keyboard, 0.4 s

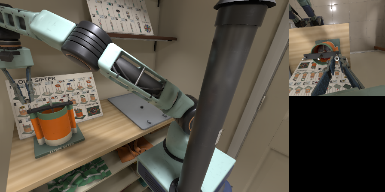R -452 242 481, 0 100 0, -67 0 -75, 16. Base. Camera 499, 2 40 92, 100 -6 0

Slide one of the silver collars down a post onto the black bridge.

> f9 x16
